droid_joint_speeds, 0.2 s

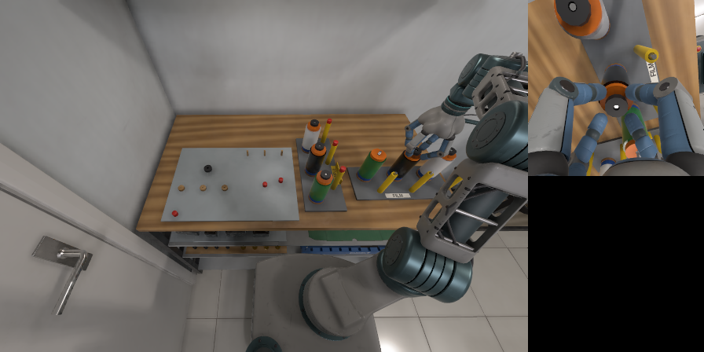R joints 68 -43 23 82 0 76 -143, 503 -332 165, -1 0 -100, -46 89 0, 42, tips 0 -31 157, 30 0 157, 0 31 157, -31 0 157. Torso joints 545. Base. Head 2 55. Camera 12 165 686, 57 2 -82, 3 -100 0

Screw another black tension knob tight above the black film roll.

[0.10, -0.10, 0.03, -0.04, -0.08, -0.02, -1.37, 0.74, 0.000, 0.000, 0.000, 0.000, 0.000, 0.000, 0.000, 0.000, 0.000, 0.000, 0.000, 0.000, 0.000, 0.000, 0.000, 0.00, 0.00, 0.00]
